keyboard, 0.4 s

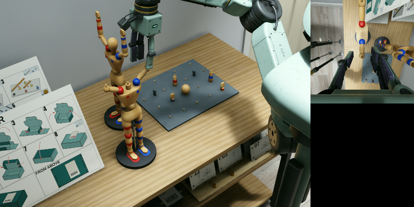R -68 691 978, -11 99 -11, -62 2 79, 48. Base. Camera 1058, -3 66 75, 100 5 0

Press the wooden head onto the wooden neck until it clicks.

> d56 f27 w63 k1 e1 j1
